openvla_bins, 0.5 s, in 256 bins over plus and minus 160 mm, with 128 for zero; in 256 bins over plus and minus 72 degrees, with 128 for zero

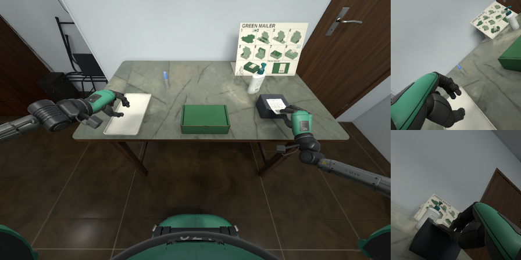R 399 -78 608, 0 -43 90, 0 -90 -43, 0, tips 15 42 124, 22 53 126, 4 53 125, -13 51 122, -28 49 109. L -293 -84 542, 13 23 96, -30 94 -18, 26, tips 15 -26 124, 24 -68 126, 6 -67 125, -10 -40 66, -21 -39 59. Base. Head 0 45. Camera 1281, 0 -61 -80

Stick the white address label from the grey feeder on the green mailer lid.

128 147 78 128 128 128 0 128 127 129 127 127 127 128 128 128 128 128 128 128 128 128 128 128 128 128 128 128 69 128 128 128 128 128 128 128 128 128 128 128 128 128 128 128 128 128 128 128 128
